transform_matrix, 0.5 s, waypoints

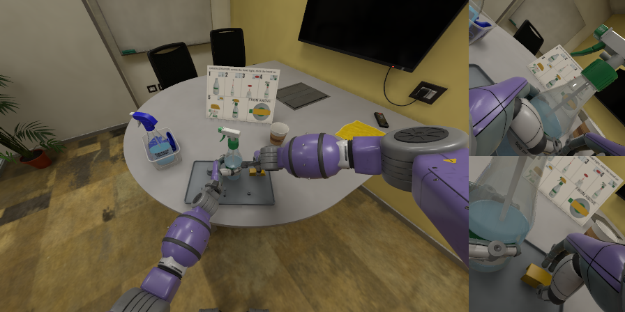R 571 -101 36, 0 -1 -100, 100 -2 0, 31, tips 16 26 123, 23 73 125, 6 73 124, -10 40 65. L 577 -6 84, 55 -82 -14, -83 -56 0, 61, tips 15 -11 124, 20 -88 127, 4 -86 125, -13 -88 122. Base. Head 0 48. Camera 154 0 590, 67 0 -74, 0 -100 0
right matrix: 0.020 1.000 -0.003 0.571 1.000 -0.020 -0.007 -0.101 -0.007 -0.003 -1.000 0.036; gripper: 0.031; thumb: 0.016 0.026 0.123; index: 0.023 0.073 0.125; middle: 0.006 0.073 0.124; ring: -0.010 0.040 0.065
left matrix: 0.080 -0.829 0.554 0.577 -0.115 -0.559 -0.821 -0.006 0.990 0.002 -0.140 0.084; gripper: 0.061; thumb: 0.015 -0.011 0.124; index: 0.020 -0.088 0.127; middle: 0.004 -0.086 0.125; ring: -0.013 -0.088 0.122
base: 0.000 0.000 0.000
head: 0.000 0.838

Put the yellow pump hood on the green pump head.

right matrix: 0.008 1.000 0.000 0.571 1.000 -0.008 0.003 -0.101 0.003 0.000 -1.000 0.026; gripper: 0.042; thumb: 0.015 0.019 0.125; index: 0.023 0.075 0.126; middle: 0.006 0.075 0.126; ring: -0.010 0.041 0.065
left matrix: 0.075 -0.828 0.556 0.577 -0.118 -0.561 -0.819 -0.006 0.990 -0.004 -0.140 0.084; gripper: 0.046; thumb: 0.017 -0.060 0.108; index: 0.021 -0.068 0.127; middle: 0.004 -0.066 0.121; ring: -0.013 -0.079 0.121
